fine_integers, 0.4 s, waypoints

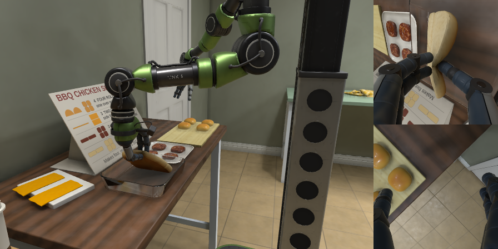R 515 -478 140, 19 32 -93, 78 -62 -6, 126, tips 0 -75 146, 12 74 147, -12 74 147. L 366 269 102, 0 -60 -80, 1 80 -60, 7, tips 0 12 146, 12 -12 147, -12 -12 147. Base. Camera -20 922 401, 33 -90 -27, -94 -34 0
51473,-47826,14008,-26161,-12436,-4542,12610,0,-7486,14559,1152,7363,14674,-1151,7363,14674,36617,26866,10153,95,29800,-9937,690,0,1204,14556,1151,-1197,14675,-1152,-1195,14664,0,0,0

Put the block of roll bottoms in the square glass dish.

51465,-47838,14013,-26154,-12432,-4536,12610,0,-7483,14560,1152,7360,14675,-1151,7360,14675,36567,29770,6190,-42,30916,-5685,525,0,1101,14518,1151,-1070,14600,-1151,-1048,14585,16,-9,1
